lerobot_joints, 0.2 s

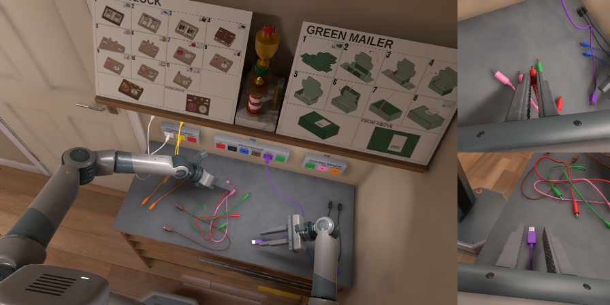R joints 13 45 -7 86 97 -99 -90, 480 -356 53, -13 77 -63, 99 16 0, 33. L joints 72 11 -104 76 93 -22 28, 658 -180 67, 16 -74 -66, -53 -63 57, 11. Torso joints 765. Base. Camera 81 -250 1285, 52 8 -85, 21 -98 4
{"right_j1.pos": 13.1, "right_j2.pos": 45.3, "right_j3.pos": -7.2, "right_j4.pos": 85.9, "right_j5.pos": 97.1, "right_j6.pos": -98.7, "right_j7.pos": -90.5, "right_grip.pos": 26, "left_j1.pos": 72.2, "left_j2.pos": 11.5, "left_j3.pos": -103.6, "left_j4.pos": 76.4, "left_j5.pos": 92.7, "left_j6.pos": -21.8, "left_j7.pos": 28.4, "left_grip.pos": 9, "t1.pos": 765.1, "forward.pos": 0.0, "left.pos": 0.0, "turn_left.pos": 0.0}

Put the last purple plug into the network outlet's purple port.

{"right_j1.pos": 16.5, "right_j2.pos": 44.8, "right_j3.pos": -12.6, "right_j4.pos": 80.2, "right_j5.pos": 98.5, "right_j6.pos": -100.1, "right_j7.pos": -97.0, "right_grip.pos": 26, "left_j1.pos": 72.3, "left_j2.pos": 11.5, "left_j3.pos": -103.6, "left_j4.pos": 76.6, "left_j5.pos": 92.6, "left_j6.pos": -21.8, "left_j7.pos": 28.6, "left_grip.pos": 0, "t1.pos": 764.4, "forward.pos": 0.1, "left.pos": 0.0, "turn_left.pos": 0.0}
